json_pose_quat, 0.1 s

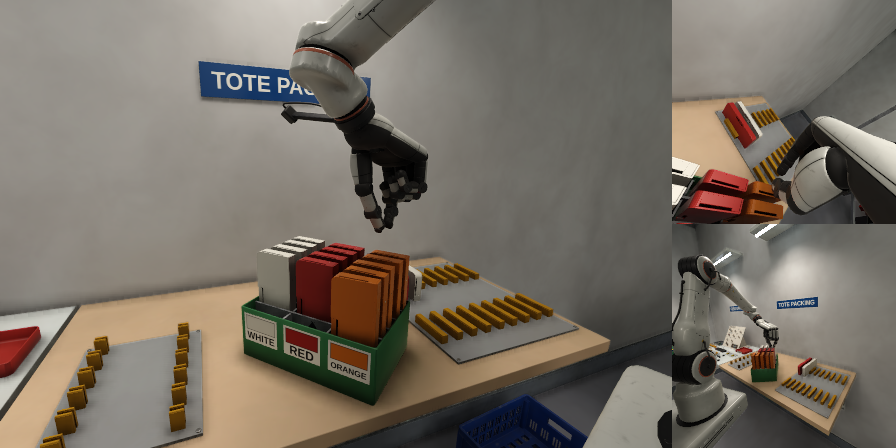R 549 -58 253, -9 -8 -99, 8 -99 7, 0, tips 22 52 175, 23 80 177, 8 62 104, -14 57 93, -30 56 83. Base. Camera 146 399 395, 74 -63 -24, -64 -77 2
{"arm": {"position": [0.549, -0.058, 0.253], "rotation": [0.036, 0.997, 0.039, -0.047], "gripper": 0.000, "thumb": [0.022, 0.052, 0.175], "index": [0.023, 0.080, 0.177], "middle": [0.008, 0.062, 0.104], "ring": [-0.014, 0.057, 0.093], "little": [-0.030, 0.056, 0.083]}, "base": [0.000, 0.000, 0.000]}

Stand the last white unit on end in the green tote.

{"arm": {"position": [0.565, -0.106, 0.248], "rotation": [0.033, 0.999, -0.005, -0.033], "thumb": [0.021, 0.053, 0.175], "index": [0.023, 0.079, 0.176], "middle": [0.009, 0.062, 0.102], "ring": [-0.014, 0.058, 0.091], "little": [-0.030, 0.056, 0.082]}}
